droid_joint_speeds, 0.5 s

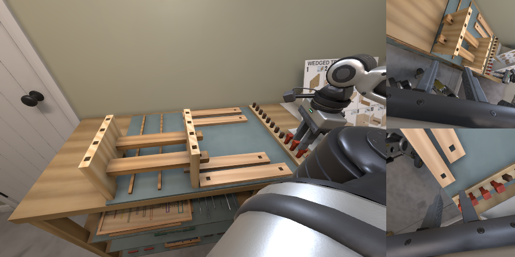R joints 92 139 -85 127 94 -96 -48, 120 -505 149, 1 2 -100, 61 -79 0, 30. L joints 97 61 -71 103 -56 77 -149, 435 162 327, 13 -68 -72, -32 -72 62, 44. Torso joints 458. Base. Camera 104 -56 460, 57 -51 -64, -66 -75 0

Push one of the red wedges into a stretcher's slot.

[0.05, 0.16, -0.34, -0.37, -0.23, 0.23, -1.15, 0.73, 0.00, 0.00, 0.00, -0.01, 0.00, 0.01, 0.00, 0.60, -0.003, 0.000, 0.000, 0.000]
